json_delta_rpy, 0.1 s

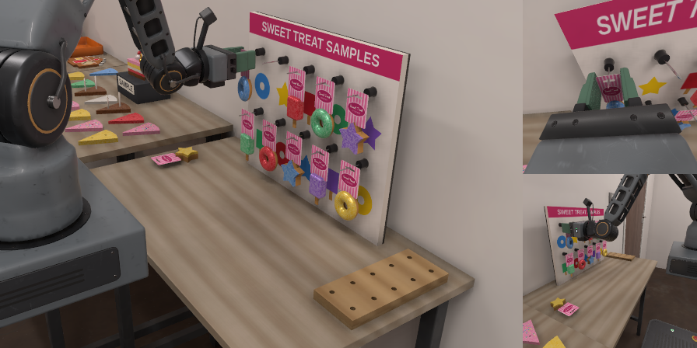R 585 286 277, 100 0 1, 0 -100 2, 33. Camera -63 -700 571, 52 73 -43, 82 -57 3

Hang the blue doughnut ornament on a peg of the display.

{"arm": {"position": {"x": 2.0, "y": 0.8, "z": 0.1}, "grip": 0.31}}
